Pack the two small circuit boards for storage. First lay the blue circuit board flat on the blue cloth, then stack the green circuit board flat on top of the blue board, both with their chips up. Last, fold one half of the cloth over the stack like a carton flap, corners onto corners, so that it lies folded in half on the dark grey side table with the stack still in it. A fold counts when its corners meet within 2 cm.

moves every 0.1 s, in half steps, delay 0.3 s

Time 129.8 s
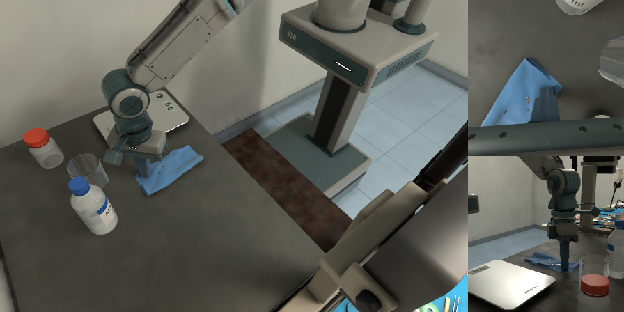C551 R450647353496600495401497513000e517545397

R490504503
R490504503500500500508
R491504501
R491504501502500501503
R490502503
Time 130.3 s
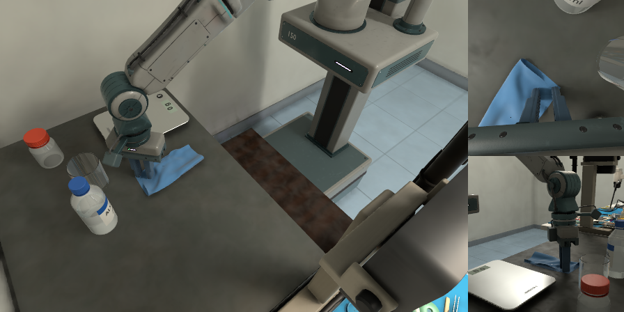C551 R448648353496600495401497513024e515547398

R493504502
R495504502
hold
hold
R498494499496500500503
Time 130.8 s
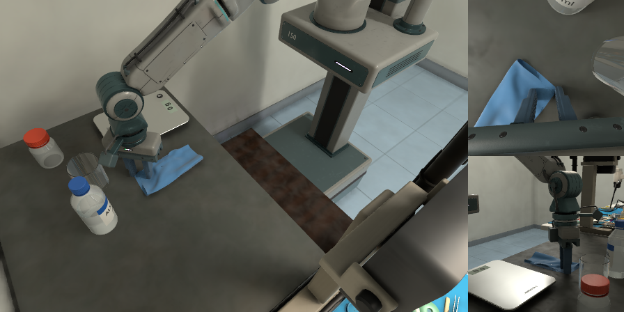C551 R447648353496600496401497513028e515549398

R500484500489500500505
R504472501485500499500
R507466505484500498500
R509470505486500497500
R506480507490500498500
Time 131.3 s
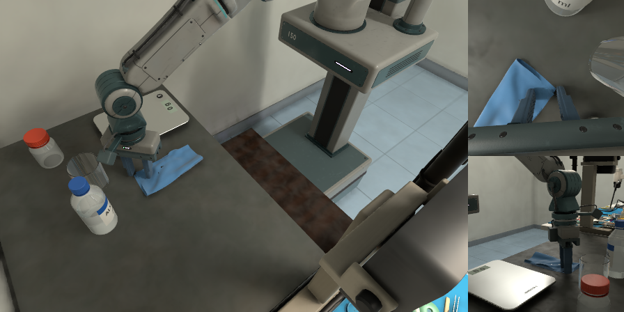C551 R446647353497600493401497513033e514546399

R504490501
R502496501
hold
hold
R507484505496504500507
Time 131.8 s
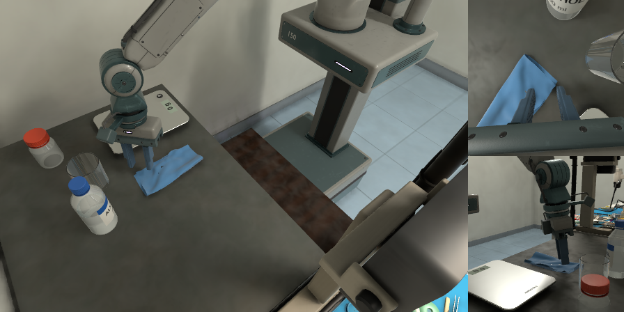C551 R448640354498598483401500513033e514536403

R515468510493508502519
R530448522488514504500
R545442534483520505513
R560444546481524506500
R569452551481524506511
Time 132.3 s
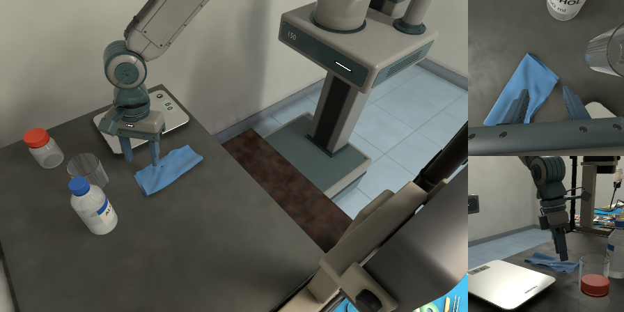C551 R451635356495598479402499518052e516527406

R570460552483522505500
R564466547484518503504
R549476535489514502500
R532484523491510501500
R517492511e507486515
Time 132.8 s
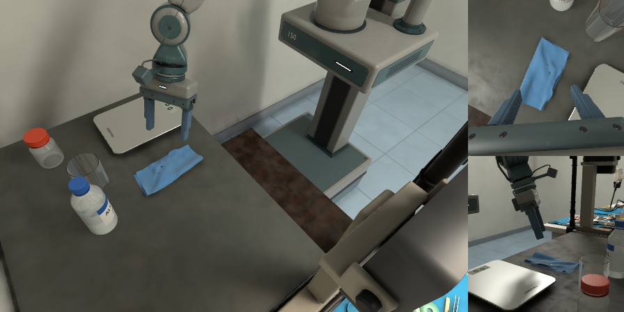C551 R467623368485593466407499537080e523502421

Re506496502
hold
hold
hold
hold
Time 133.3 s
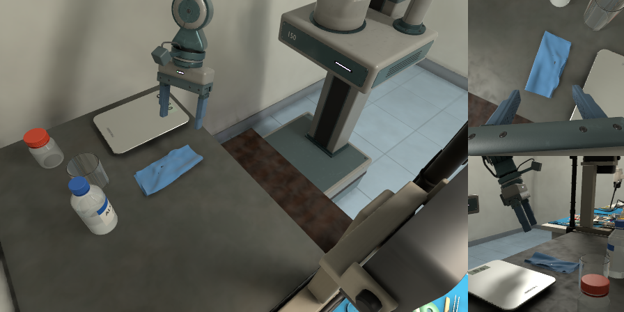C551 R471620372483591463409500541080e524498426

hold
hold
hold
hold
hold
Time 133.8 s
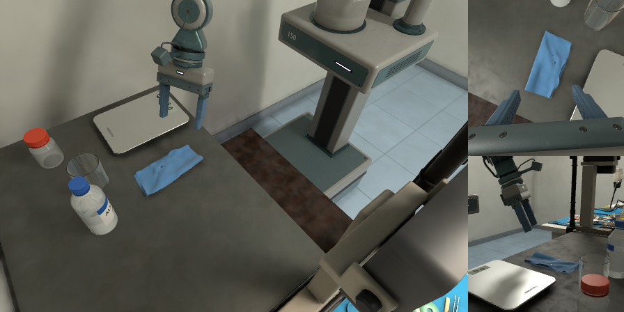C551 R471621372483591463409500541080e524498426

hold
hold
hold
hold
hold
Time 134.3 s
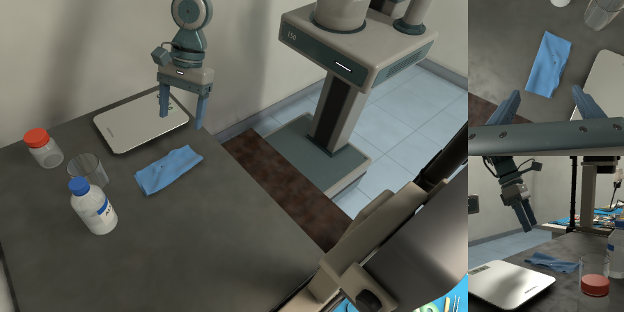C551 R471621372483591463409500541080e524498426

done
